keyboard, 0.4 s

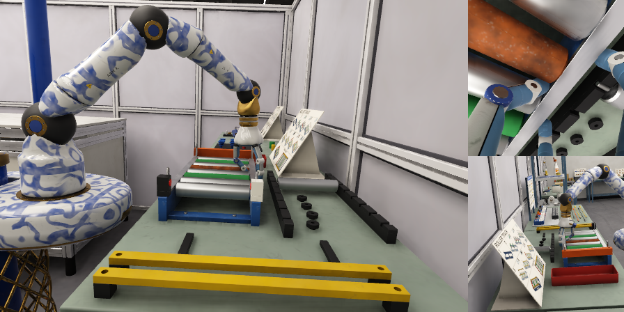R 57 220 876, 6 100 1, 100 -6 -4, 71, tips 0 -5 146, 56 31 148, -55 31 147. Base. Camera 286, 1 19 98, 100 -4 0

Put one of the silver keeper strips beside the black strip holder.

> d4 r1 x1 thumb 0 7 -5 index 0 5 -1 middle -2 5 -1
